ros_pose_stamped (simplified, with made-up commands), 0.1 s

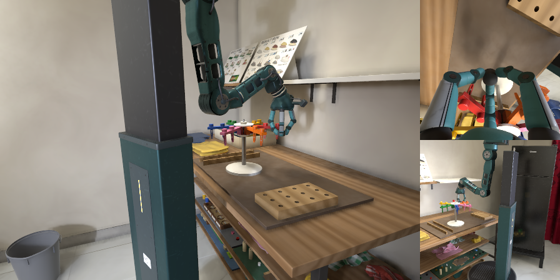R 428 -75 208, 0 -1 -100, -88 48 0, 23, tips 0 -19 151, 18 10 152, -17 10 151. Base. Camera -446 -614 401, 65 73 -21, 74 -67 -3
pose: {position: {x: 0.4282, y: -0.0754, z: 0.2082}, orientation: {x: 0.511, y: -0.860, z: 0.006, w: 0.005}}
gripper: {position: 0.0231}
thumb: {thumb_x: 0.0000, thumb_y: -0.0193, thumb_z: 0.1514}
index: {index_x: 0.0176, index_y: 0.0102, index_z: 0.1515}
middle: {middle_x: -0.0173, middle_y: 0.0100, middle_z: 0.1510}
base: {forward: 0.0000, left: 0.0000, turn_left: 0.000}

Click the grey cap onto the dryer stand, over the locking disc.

pose: {position: {x: 0.4158, y: -0.0314, z: 0.2372}, orientation: {x: 0.541, y: -0.841, z: 0.000, w: 0.006}}
gripper: {position: 0.0081}
thumb: {thumb_x: 0.0000, thumb_y: -0.0036, thumb_z: 0.1436}
index: {index_x: -0.0022, index_y: -0.0017, index_z: 0.1397}
middle: {middle_x: 0.0005, middle_y: -0.0009, middle_z: 0.1410}
base: {forward: 0.0001, left: 0.0000, turn_left: 0.000}
